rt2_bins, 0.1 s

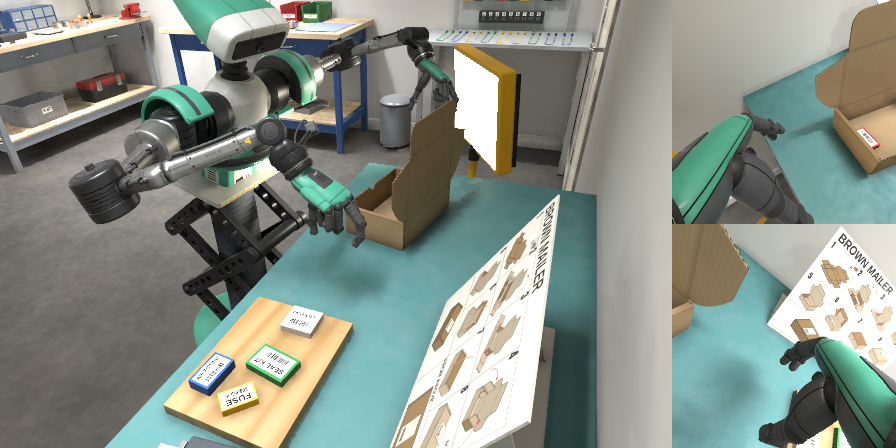R 547 -278 132, 2 -1 -100, 100 8 2, 78, tips 15 0 124, 24 93 126, 7 93 125, -10 40 66, -22 39 59. L 485 311 187, -2 -43 -90, -100 7 -1, 96, tips 15 12 123, 24 -106 124, 6 -106 125, -10 -40 66, -21 -39 60. Base. Camera 972 -897 616, -48 70 -53, 84 54 -5

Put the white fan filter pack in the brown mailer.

0 131 109 127 128 127 131 48 128 128 128 128 128 128 128 128 128 128 128 128 128 128 128 128 128 128 128 128 128 0 128 128 128 128 128 128 128 128 128 128 128 128 128 128 128 128 128 128
